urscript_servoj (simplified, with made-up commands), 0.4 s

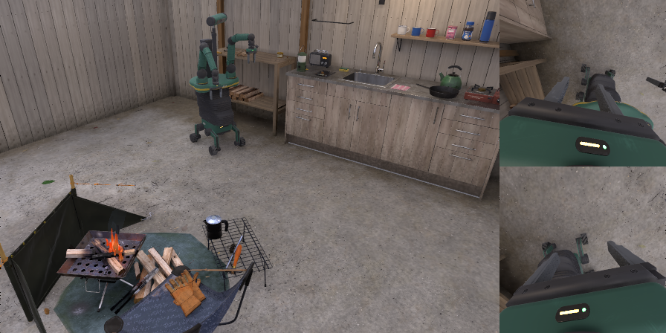R joints 5 11 2 132 -1 38 -3, 370 -217 745, 0 0 -100, 0 -100 0, 110. L joints 14 -3 4 85 0 97 -11, 380 248 1057, 0 0 -100, -3 -100 0, 62. Torso joints 433. Base. Camera 3722 -2291 2005, -70 53 -47, 60 80 0
right: servoj([0.0881, 0.1890, 0.0279, 2.2978, -0.0121, 0.6552, -0.0512])
right: rq_move(0)
left: servoj([0.2382, -0.0463, 0.0762, 1.4883, 0.0049, 1.7015, -0.1964])
left: rq_move(111)
set_torso([0.433])
set_base([0.000, 0.000, 0.0000])

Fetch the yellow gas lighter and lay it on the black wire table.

right: servoj([0.0892, 0.1897, 0.0279, 2.2975, -0.0109, 0.6548, -0.0533])
left: servoj([0.2375, -0.0454, 0.0770, 1.4875, 0.0040, 1.7017, -0.1950])
set_base([-0.131, -0.005, 0.0615])
